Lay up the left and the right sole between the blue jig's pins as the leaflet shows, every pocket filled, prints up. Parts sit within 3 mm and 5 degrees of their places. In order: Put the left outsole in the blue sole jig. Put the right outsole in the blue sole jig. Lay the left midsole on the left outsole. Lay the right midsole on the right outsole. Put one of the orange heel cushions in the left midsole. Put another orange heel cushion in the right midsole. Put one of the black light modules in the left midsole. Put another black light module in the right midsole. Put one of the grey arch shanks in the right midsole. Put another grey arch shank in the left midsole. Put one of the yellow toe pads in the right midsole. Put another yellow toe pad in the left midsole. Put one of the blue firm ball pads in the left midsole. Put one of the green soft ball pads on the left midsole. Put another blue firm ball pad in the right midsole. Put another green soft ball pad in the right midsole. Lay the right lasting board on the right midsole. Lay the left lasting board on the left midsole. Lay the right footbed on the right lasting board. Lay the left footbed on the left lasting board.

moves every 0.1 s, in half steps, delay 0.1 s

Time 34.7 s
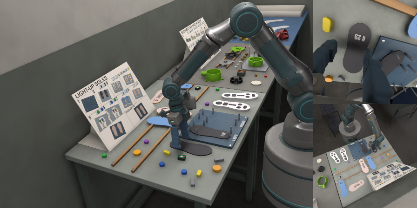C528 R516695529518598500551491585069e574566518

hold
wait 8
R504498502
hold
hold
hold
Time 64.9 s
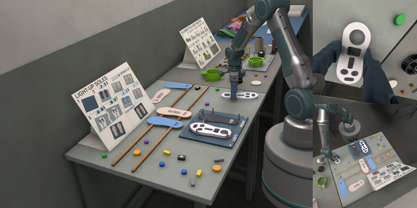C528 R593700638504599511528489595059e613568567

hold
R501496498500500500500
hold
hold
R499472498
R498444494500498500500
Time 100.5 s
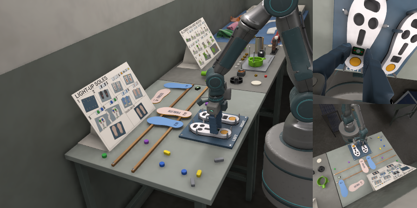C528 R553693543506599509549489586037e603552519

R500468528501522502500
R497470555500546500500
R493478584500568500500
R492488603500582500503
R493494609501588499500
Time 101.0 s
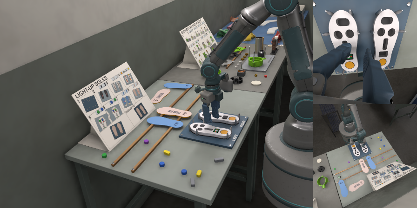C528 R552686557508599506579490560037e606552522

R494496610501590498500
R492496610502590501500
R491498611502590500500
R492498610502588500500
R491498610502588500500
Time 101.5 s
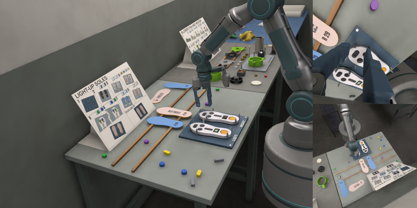C528 R549685590510599496595489472040e596560543

R492498609502590499500
R491498609500590500500
R490498609500588500500
R491498608501588501500
R492498608502588501500
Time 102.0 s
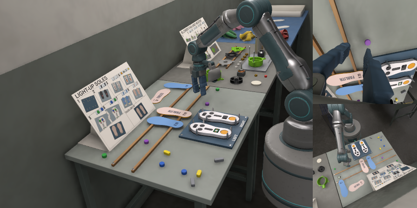C528 R546685617506599489549488414040e593570558

R490496608502588501500
R490498607502588501500
R488500605502588502500
R490504603502586502500
R490512599502582501500
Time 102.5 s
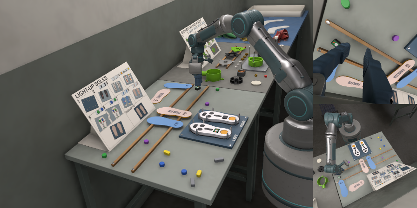C528 R543685647496599488468488406040e592585576

R491524580501568502500
R494534558501550502500
R495532532503528500500
R497524511503512500500
R497510500
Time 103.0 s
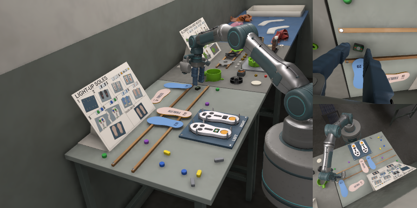C528 R542693665492599491428488432040e590602589

R500500497
hold
hold
R500498497
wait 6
R500496494
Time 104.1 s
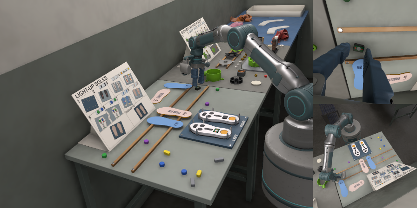C528 R541694665491599492427488432040e590603589

hold
R498496496
hold
hold
R503504497
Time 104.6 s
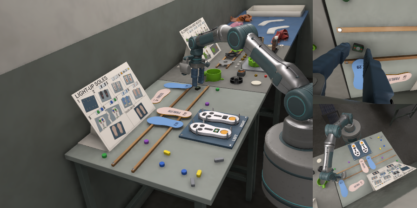C528 R541694664491599492427488432040e590603589

R506512497
R503520497500500503500
R500520497
R500516497500500500500
R500512497
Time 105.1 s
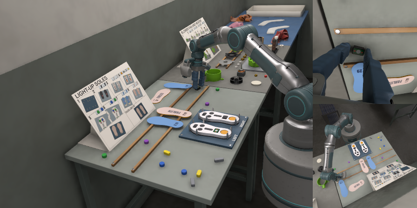C528 R542699664490599492427487432040e590604589

hold
hold
R501496499500500500488
hold
hold
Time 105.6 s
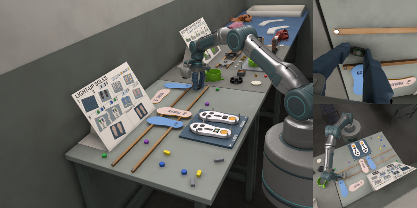C528 R542700664491599491427487432040e590605590

hold
hold
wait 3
R501472496
R503446491
R506432470
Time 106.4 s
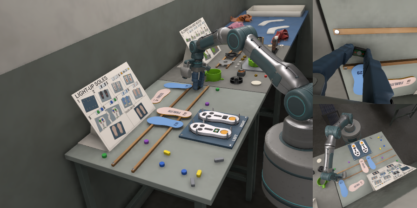C528 R542699664491599491427487432031e590604590

R511438444500496500500
R518454410500492500500
R524474382500488500500
R526488368499488499500
R526496366499488499500
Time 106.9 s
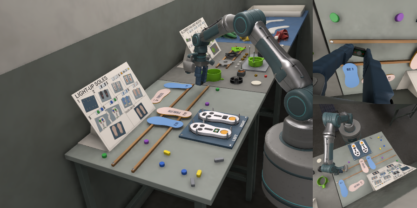C528 R545686646490599492431488429031e595582575

R528500368499488499500
R528498366499488499500
R528498366497488500500
R527498368497488500500
R526498366497488500500
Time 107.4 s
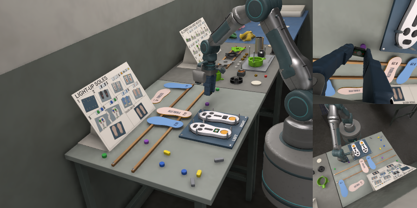C528 R553685610492599492439488421031e602563554

R526498367499488498500
R528500368499488498500
R527504374497488499500
R521510392497490499500
R517516415497492499500
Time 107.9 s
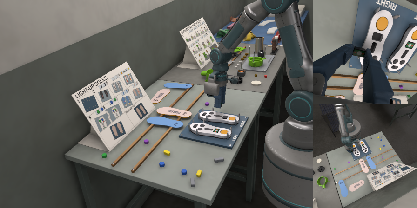C528 R560686575493599491449489415031e610553533

R510520446497494499500
R505520472
R503512489
hold
hold
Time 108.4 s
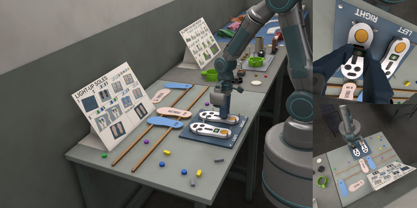C528 R563691562494599490452488413031e611552529

hold
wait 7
R500498500
hold
R502500499
hold
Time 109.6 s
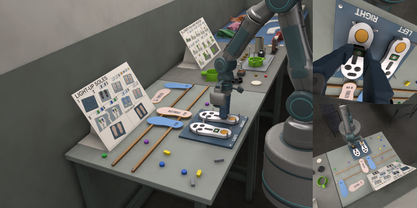C528 R563691562494599489452488413031e610552529

R502498499
hold
R505500502
R508504502
R507504501
R503504501
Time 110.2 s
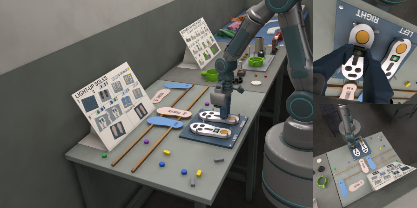C528 R564692562494599489452488413031e610552530

R500504500
R500502500
R501500497
hold
R501498497
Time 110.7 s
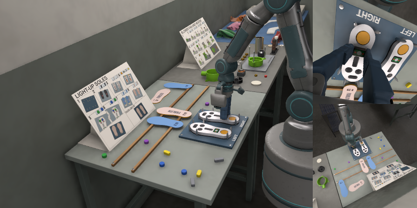C528 R564693562494599489452488413031e609552531

R501498497500502500510
R501498497500502500506
R501496497
hold
hold
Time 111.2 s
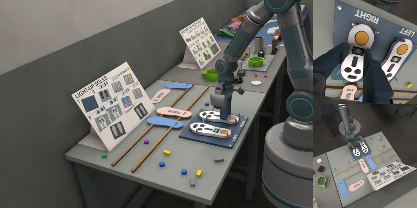C528 R564693562494599490451488413038e610552530

hold
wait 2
R500484500
R499470494
R490464466501512502500
R482468435501526502504
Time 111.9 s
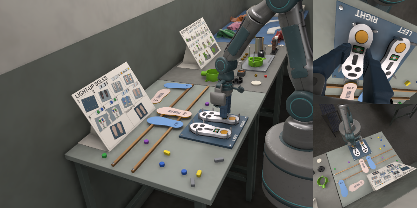C528 R564690562494599490451488413037e612551528

R470478404502536499500
R464490384500544500507
R459496373498550501500
R460498372499550501500
R459500371497550500500
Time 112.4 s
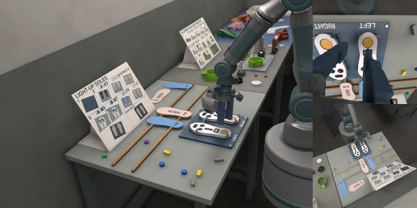C528 R555685536492600495424490436045e617549515

R460500372496550502500
R460504374496548503500
R465510382495546502500
R472524402496538501500
R480538429496528501500
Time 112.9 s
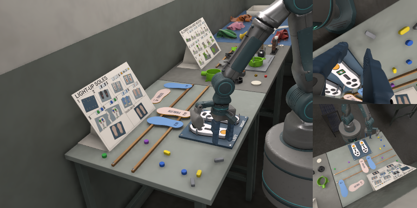C528 R544687503490600500403490476045e612550507

R489538461496514501500
R498530488
hold
R502504500
R502498500500500500500
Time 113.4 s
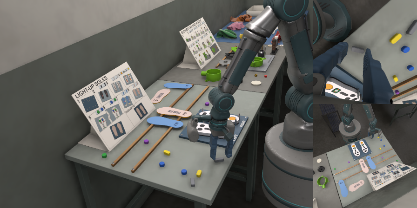C528 R541695493490600500401490489045e601553503

hold
R502498500
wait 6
R504498500
hold
hold
R502496500
hold
R502498500
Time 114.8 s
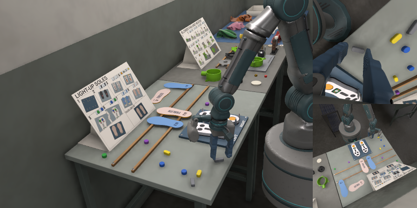C528 R541695493490600500401490489045e601553503

R502504502
R500510504
R500514504
R502514502
R502512500
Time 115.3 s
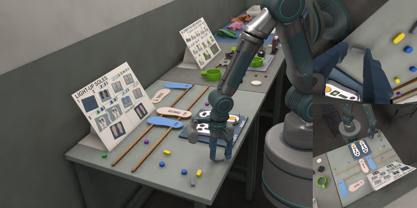C528 R541698494490600500401490489045e599553503

R502510498
hold
hold
hold
R502498500500500500489
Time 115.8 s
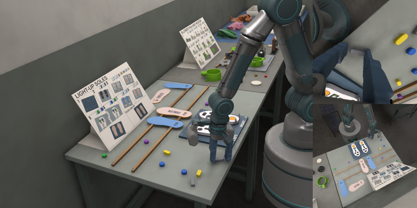C528 R541700494490600500401490489045e596554502

hold
hold
hold
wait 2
R504470500
R504444504
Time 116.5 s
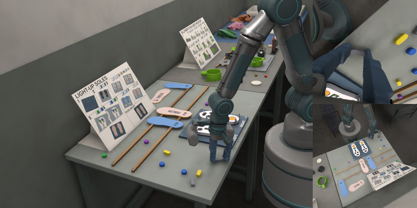C528 R541700494491600500401491489037e596554502

R506432517500504502500
R508434537500508500500
R515448574500516500500
R519468608500524500500
R522486625500528500500
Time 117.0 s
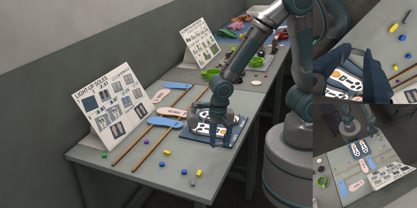C528 R543684506490599499401490498037e614549509

R525496630502528498500
R525500629504528498500
R526500628504528500500
R525500630504528499500
R524500630504530499500
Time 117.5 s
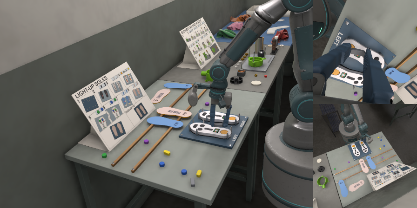C528 R548683536490599500403490521037e616549515

R524502626503530497500
R523506619504526499500
R519518598504522499500
R515526572504516498500
R508528538504508498500
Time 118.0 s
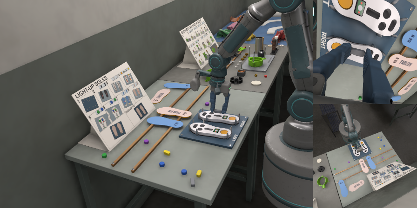C528 R553685568491600503411490545037e611551526

R504526512
R502516499
hold
R502500499
hold
